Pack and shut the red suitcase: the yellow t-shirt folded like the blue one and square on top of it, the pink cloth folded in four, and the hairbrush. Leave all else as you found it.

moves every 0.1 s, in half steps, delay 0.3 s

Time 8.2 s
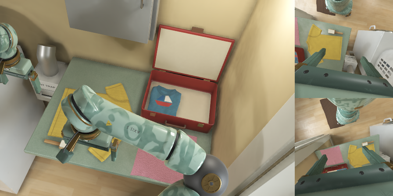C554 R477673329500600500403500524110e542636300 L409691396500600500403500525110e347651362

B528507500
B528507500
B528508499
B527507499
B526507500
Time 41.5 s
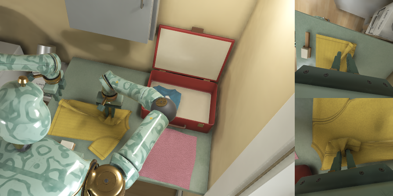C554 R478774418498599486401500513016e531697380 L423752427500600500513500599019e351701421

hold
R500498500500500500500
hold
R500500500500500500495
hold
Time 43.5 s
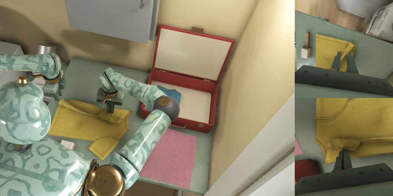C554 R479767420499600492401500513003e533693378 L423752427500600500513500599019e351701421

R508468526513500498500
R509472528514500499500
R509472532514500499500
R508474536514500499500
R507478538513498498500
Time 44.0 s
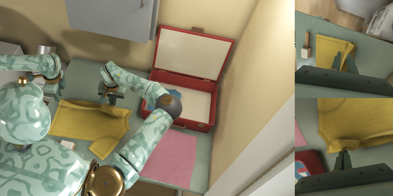C554 R481758426500600502401500513003e534688377 L423752427500600500513500599019e351701421

R508482536513498498500
R508484536511500498500
R506488534511500498500
R505492529508500499500
R504494523508500499500
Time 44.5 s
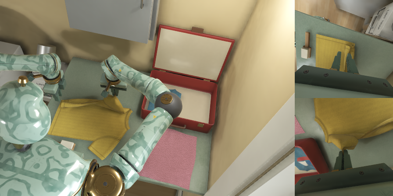C554 R484752435502599514401500513003e533685376 L423752427500600500513500599019e351701421

R505496517
R502498511
R500500502502500500500
hold
R500498498
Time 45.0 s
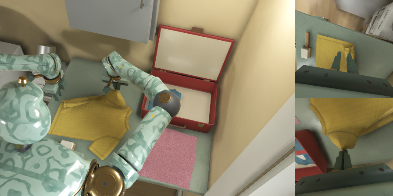C554 R485751442503598520401500513003e532685377 L423752427500600500513500599019e351701421

hold
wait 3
R502502502
R503506509
R502510513
R503510515502500498500
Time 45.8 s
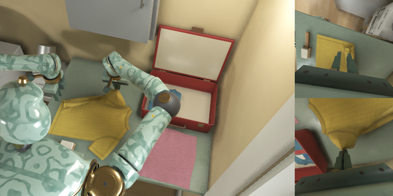C554 R485751442502598521401500513003e532685377 L423752427500600500513500599019e351701421

R505512519504500499500
R502514521
R502514521
R503512519504500499500
R504510513
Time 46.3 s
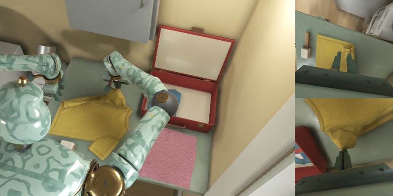C554 R486754446503598522401500513003e530687379 L423752427500600500513500599019e351701421

R503506509
R500500502502500500500
R499492494
R498488487502500500500
R499486486504500501500
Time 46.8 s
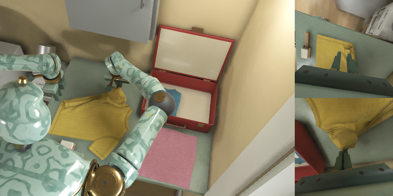C554 R487757451503597524401500513003e529690381 L423752427500600500513500599019e351701421

R497486483504500499500
R497486481504500499500
R498486479504500499500
R498486477504500501500
R496488475504500501500
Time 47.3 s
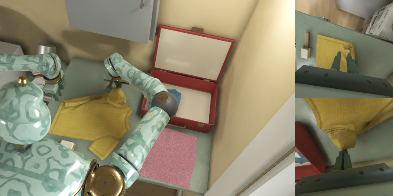C554 R486754448503596527401500513003e531688379 L423752427500600500513500599019e351701421

R496488475506500499500
R496492475506498499500
R497496473506498499500
R497500471506500499500
R497504471508500499500
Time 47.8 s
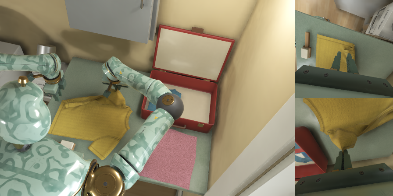C554 R485751442504595531401500513003e535685375 L423752427500600500513500599019e351701421

R497510471508500499500
R495516471509500497500
R495522471509500497500
R495524469508500499500
R495524469508500499500
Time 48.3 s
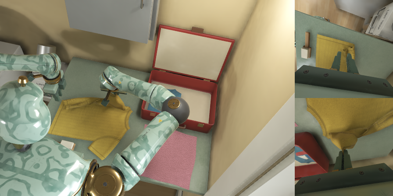C554 R485752435504592538401499513003e539685372 L423752427500600500513500599019e351701421

R497524469508500499500
R497522469508500499500
R497520469506500499500
R497522471504500499500
R495522471504500499500e504518499
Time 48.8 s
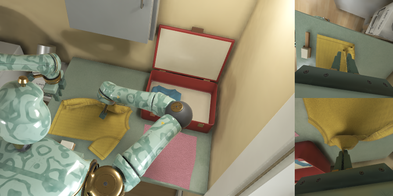C554 R484758427506589545401500513003e542688370 L423752427500600500513500599019e351701421

R497520471
R497520473504500499500
R496520475
R496518475504500501500
R496518475
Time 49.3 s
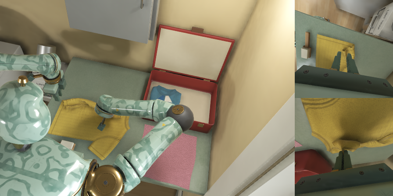C554 R483764420506587549401500513003e544691369 L423752427500600500513500599019e351700421

R496518477502498498500
R497516481502500498500
R497514481502500498500
R497512483502500500500e490488508
R499510486502500500500e483466513
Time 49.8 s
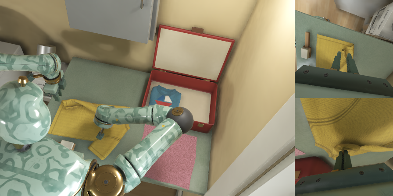C554 R482769413506585552401500513003e544695369 L423752427500600500513500599019e351700421

R498508489502500500500e474456518
R500506490e473460515
R501504494e480472511
Re491486505
hold
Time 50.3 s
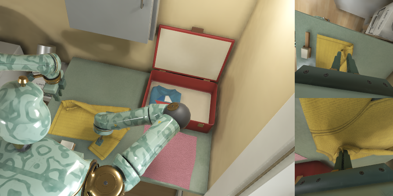C554 R481772409507584554401499513003e540690372 L423752427500600500513500599019e352701421

hold
hold
L500500498500496500503
L502502498500490500500
L502504498500486500500
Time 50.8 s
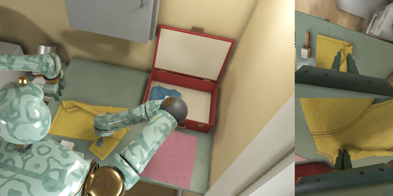C554 R481773409507584553401500513003e538686373 L423752427500600500513500599019e351701421

L502506498500484500500
L502508498500482500500
L504508499500480500500
L505508497500476500500
L505510497500474500503
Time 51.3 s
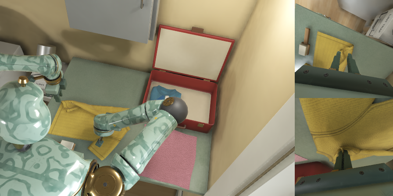C554 R481773409507584554401500513003e538686373 L424753426500600499502501600022e352700421

L505512497500472500500
L505512497500470500503
L507512497502468500500
L507512497500466500500
L507512497500466500500
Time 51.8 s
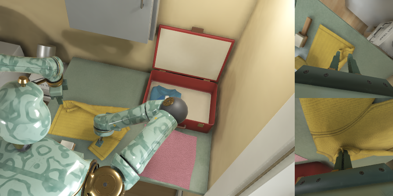C554 R481773409507584554401500513003e538686373 L425756426500600499479501598026e353700421

L507512497500464500503
L507514497500464500500
L507514497500464500500
L505514497500464500500
L505514497500466500503
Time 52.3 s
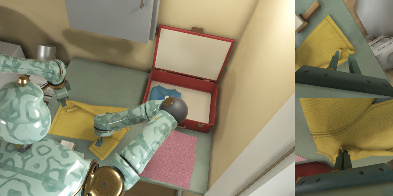C554 R481773409507584554401500513003e538686373 L427760425500600499449500586029e355700422

L507512497500466500500
L507512497500466500500
L507512497500468500500
L507512497500468500500e508508501
L505512497500470500500
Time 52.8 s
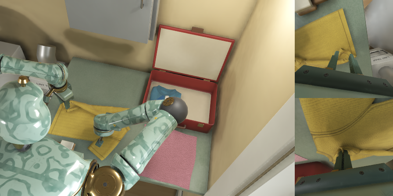C554 R481773409507584554401500513003e538686373 L428764425500600499424500565032e357699422

L505510497500474500503
L505508497502476500500
L505508497502478500500
L503508496500480500500
L502506498500482500500
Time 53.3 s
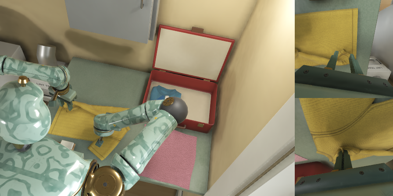C554 R481773409507584554401500513003e538686373 L430767424500600499409500542035e359700422

L502504498500486500500
L502504498500490500500
L500502500500494500500
L500500500
hold
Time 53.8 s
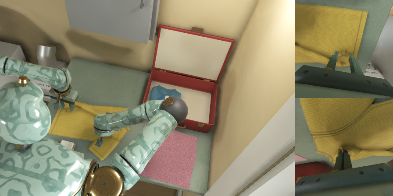C554 R481773409507584554401500513003e538686373 L431769424500600500404500527035e360700423

hold
L500504500
L500508500
L498514500
L498518500
L500520500
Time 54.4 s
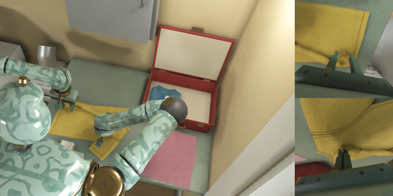C554 R481773409507584554401500513003e538686373 L431770424500600500403500525035e360700423

L500520500
L500516500
L498512500
hold
L500502498
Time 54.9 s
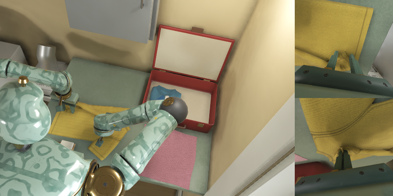C554 R481773409507584554401500513003e538686373 L431775424500600500403500525035e361703423

L500500498500500500493
hold
hold
hold
L500500500500500500493
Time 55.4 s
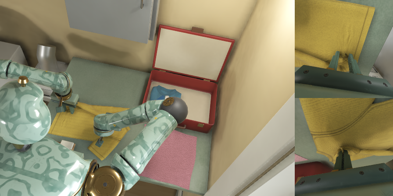C554 R481773409507584554401500513003e538686373 L431776424500600500403500525028e361704423

hold
L500500500500500500493
hold
L500500498500500500494
hold
hold
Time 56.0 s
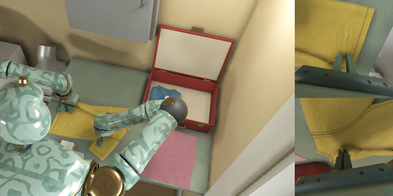C554 R481773409507584554401500513003e538686373 L431776425500600500403500525014e361704423

L500500500500500500495
hold
hold
hold
hold
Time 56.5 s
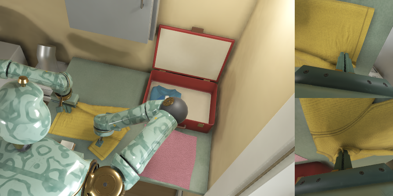C554 R481773409507584554401500513003e538686373 L431776425500600500403500525002e361704423

L498498502500504500500
L495492505500510500500
L493488507500514500500
L492484509500514500500
L492486509500514500500
L495488507500512500500
hold
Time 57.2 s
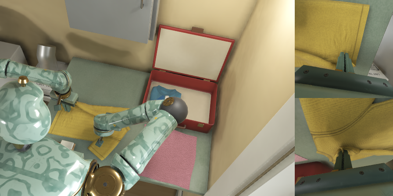C554 R481773409507584554401500513003e538686373 L430774426500600500405500532002e360704422

hold
hold
hold
L495496503500504500500
L493492507500506500500
L490488510500508500500
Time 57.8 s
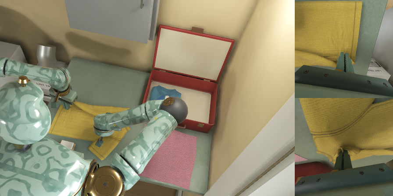C554 R481773409507584554401500513003e538686373 L429773427499600500408500538002e359703422

L487486514500510500500
L487486518500512500500
L486486522500514500500
L487486526500516500500
L487488528500518500500
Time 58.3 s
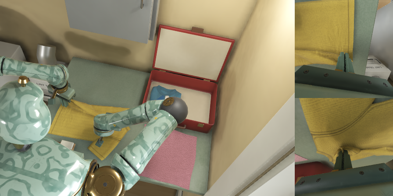C554 R481773409507584554401500513003e538686373 L427770430500600500411500545002e357702422

L487492528500518500500
L489494528500518500500
L492496531502518500500
L494498532502518500500
L496500532500516500500
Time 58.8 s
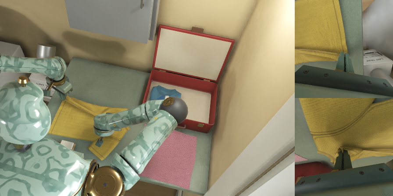C554 R481773409507584554401500513003e538686373 L423767437500600499418500558002e354702421

L497502530500516500500
L497502526502514500500
L498502524502510500500
L498502520502508500500
R500500498500500498500 L499502516502506500500
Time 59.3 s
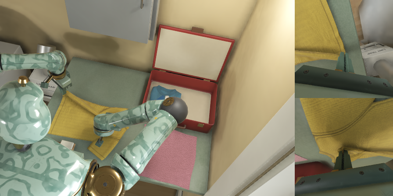C554 R481773409507584554401499513003e538686373 L423768445500600499429500570002e355704422

L499500506502504500500
L497498495500502500500
L496496489500502500500
L496496487
L497498485502504500500
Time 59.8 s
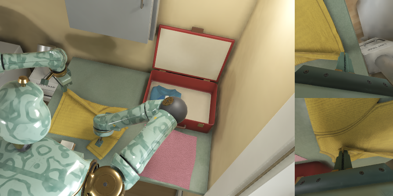C554 R481773409507584554401500513003e538686373 L423768449500600500433500574002e356705422

L495498481
L496498479500504502500
L496498479500504502500
L496500479500504500500
L496504477
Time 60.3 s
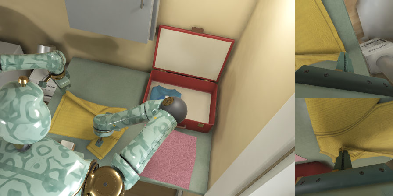C554 R481773409507584554401500513003e538686373 L422768445500600500435500576002e354705421

L496510479500502500500
L498512479
L497514481500502500500
L497516483
R500498498 L499516486500502500500
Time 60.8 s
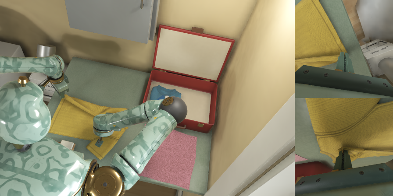C554 R481773409507584554401500513003e538686373 L421769440500600500438500578002e352705421

L498516487
L498514489
L497510491
hold
hold
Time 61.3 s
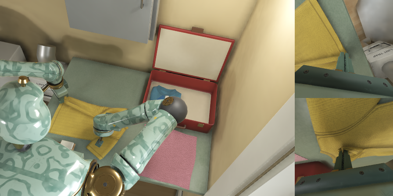C554 R481773409507584554401500513003e538686373 L421774436500600500439500579002e351708420

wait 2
R501496506
R502490513498500500500
R503486519
R502484521496500501500
R504482525 L500500498500502500500
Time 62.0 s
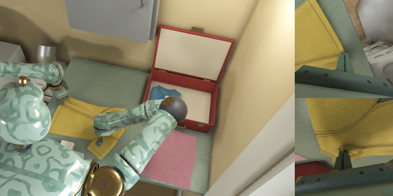C554 R481773410507584554401500513003e538686373 L421775435500600500439500579002e351708420

R503480529496502501500
R503478531496502501500
R504474533496500501500
R504472535496500501500
R504470535494502501500
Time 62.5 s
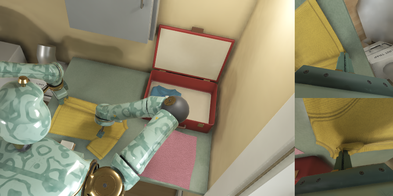C554 R482768416507586550401500514003e538683372 L421775435500600500440501580002e351708420

R504468537494502501500
R506468538494502501500 L500498500
R506464538494500501500 L501492504
R506460536494500501500 L502484513
R504456533494500501500 L502474521
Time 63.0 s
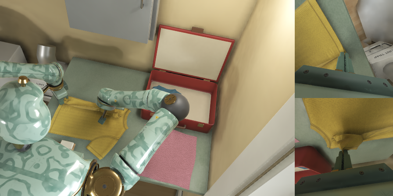C554 R483761426506589546401499515003e538679371 L421775435500600500440501580002e351708420

R504456533492500501500 L503468529
R505464531492500501500 L504470535
R505472531494500501500 L506478538
R506490534496500499500 L506494538
R506508534496500499500 L505508540
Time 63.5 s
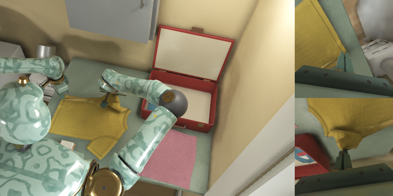C554 R485750436505592539401499515003e535674371 L421769441500600499439501580002e352706421

R506526536496500499500 L505522541
R506536536 L505530540
R507542532498500500500 L505528531
R507540530498500500500 L502520523502500500500
R505534529 L502510511
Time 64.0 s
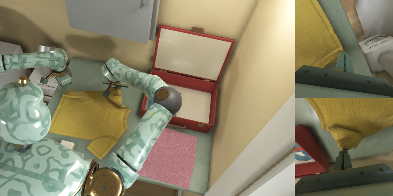C554 R486752445505594535401500515003e531676375 L423770451500600499440501580002e357706422

R503528529500500500500
R503526527
R504524523 L498498500
R502520521
R503516519
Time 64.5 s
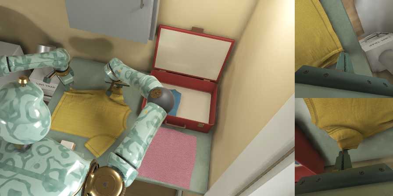C554 R487762453505594533401500515003e527684380 L424774455500600500440500580002e360710422

R503514515
R502512511
R501506506
hold
hold
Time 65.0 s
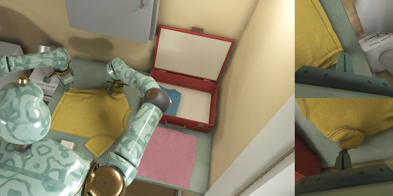C554 R488767458505594533401500515003e524689383 L424774455500600500439500580002e360710422

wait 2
R501496496
R499492494
R499490492
R498490489
R498488487
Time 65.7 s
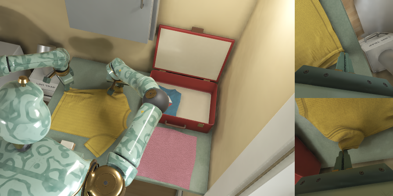C554 R488767459505594534401500515003e524690383 L424774455500600500439500580002e360710422

R498486487
R498486487
R499486486
R499484484
R497482481
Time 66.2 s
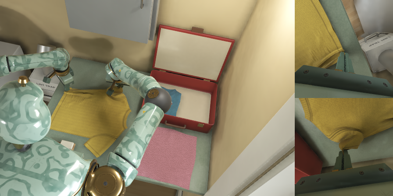C554 R488765456505594534401500515003e525687382 L424774455500600500439500580002e360710422

R495482481
R497480481
R497478481 L500498498
R498478479 L499496496
R496474477502500500500 L498488487
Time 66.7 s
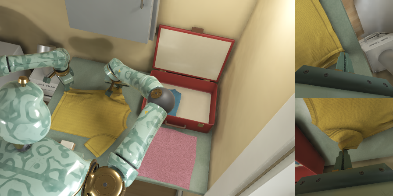C554 R487760452505594534401500515003e527684380 L424774455500600500439500580002e360710422

R496472477 L497480481
R496470477504500499500 L496474475
R496474475 L495474471
R496484475504500499500 L495482469
R497492473 L495490471
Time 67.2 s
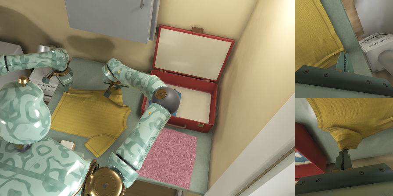C554 R486754446505594535401500515003e530679377 L423771453500600500439500580002e359708422

R497498473504500501500 L495498473
R497500473506500499500 L495502473
R497504473506500499500 L495506473
R495504473504500499500 L497508471
R495512471504500499500 L495514469
